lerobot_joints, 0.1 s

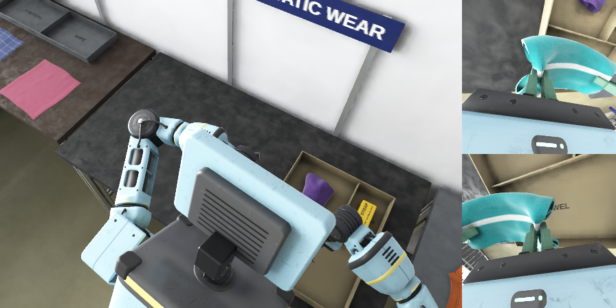R joints 133 45 -84 122 107 -82 74, 422 -121 139, -1 27 -96, 6 -96 -27, 8. L joints 135 37 -85 121 -76 80 89, 417 69 142, 3 -28 -96, 6 -96 28, 9. Torso joints 311. Base. Camera 2 -144 1184, 42 31 -85, 60 -80 0
{"right_j1.pos": 133.1, "right_j2.pos": 45.3, "right_j3.pos": -83.5, "right_j4.pos": 121.8, "right_j5.pos": 106.9, "right_j6.pos": -82.3, "right_j7.pos": 73.9, "right_grip.pos": 8, "left_j1.pos": 135.0, "left_j2.pos": 37.0, "left_j3.pos": -84.6, "left_j4.pos": 121.1, "left_j5.pos": -75.8, "left_j6.pos": 79.6, "left_j7.pos": 89.0, "left_grip.pos": 8, "t1.pos": 310.9, "forward.pos": 0.0, "left.pos": 0.0, "turn_left.pos": 0.0}

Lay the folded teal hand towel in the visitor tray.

{"right_j1.pos": 132.6, "right_j2.pos": 54.1, "right_j3.pos": -83.7, "right_j4.pos": 122.9, "right_j5.pos": 108.1, "right_j6.pos": -84.0, "right_j7.pos": 66.5, "right_grip.pos": 5, "left_j1.pos": 134.4, "left_j2.pos": 28.3, "left_j3.pos": -85.2, "left_j4.pos": 116.4, "left_j5.pos": -77.9, "left_j6.pos": 77.9, "left_j7.pos": 93.0, "left_grip.pos": 4, "t1.pos": 311.3, "forward.pos": 0.0, "left.pos": -0.1, "turn_left.pos": 0.0}
